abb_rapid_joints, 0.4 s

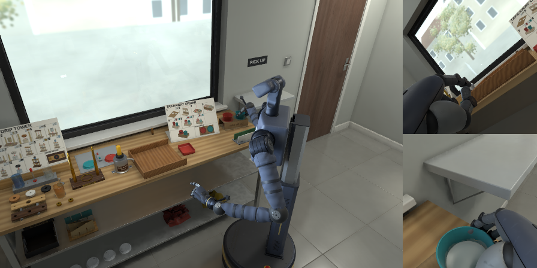R joints -2 26 58 95 2 -68 73, 331 -757 920, 61 -20 -77, -38 -93 -6, 68, tips 14 7 125, 21 89 125, 4 90 126, -12 84 122, -27 83 111. L joints -33 34 5 111 -39 23 64, 417 264 863, 67 -33 -66, -56 36 -75, 0, tips 33 -78 94, 28 -110 121, 6 -40 64, -10 -37 59, -22 -38 54. Torso joints 739. Base. Camera 14 1469 2041, 25 -82 -51, -96 -29 1
T_ROB_R: MoveAbsJ [-1.5,25.5,57.9,95.4,2.4,-67.8,73.3], vmax, fine, tool0;
T_ROB_R: g_MoveTo 68.0;
T_ROB_R: Set_thumb [14.2,6.8,124.6];
T_ROB_R: Set_index [21.2,89.3,125.3];
T_ROB_R: Set_middle [4.4,90.1,125.5];
T_ROB_R: Set_ring [-12.4,84.3,121.7];
T_ROB_R: Set_little [-27.0,83.0,110.9];
T_ROB_L: MoveAbsJ [-32.9,33.6,4.9,110.9,-38.8,22.5,64.0], vmax, fine, tool0;
T_ROB_L: g_MoveTo 0.0;
T_ROB_L: Set_thumb [32.6,-77.7,94.2];
T_ROB_L: Set_index [28.4,-110.3,121.3];
T_ROB_L: Set_middle [5.7,-40.4,64.3];
T_ROB_L: Set_ring [-9.9,-37.5,58.5];
T_ROB_L: Set_little [-21.9,-37.6,54.1];
Set_torso [739.1];
Set_base [0.0,0.0,0.0];

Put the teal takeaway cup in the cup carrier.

T_ROB_R: MoveAbsJ [-1.5,25.6,57.9,95.3,2.4,-67.9,73.3], vmax, fine, tool0;
T_ROB_R: g_MoveTo 74.6;
T_ROB_R: Set_thumb [14.1,2.8,124.5];
T_ROB_R: Set_index [21.1,93.8,125.1];
T_ROB_R: Set_middle [4.4,94.2,125.5];
T_ROB_R: Set_ring [-12.4,88.4,121.7];
T_ROB_R: Set_little [-26.9,86.2,109.9];
T_ROB_L: Set_thumb [32.7,-77.2,94.7];
T_ROB_L: Set_index [28.4,-110.7,120.9];
T_ROB_L: Set_middle [5.7,-40.4,64.2];
T_ROB_L: Set_ring [-9.9,-37.7,58.2];
T_ROB_L: Set_little [-21.7,-37.7,54.1];
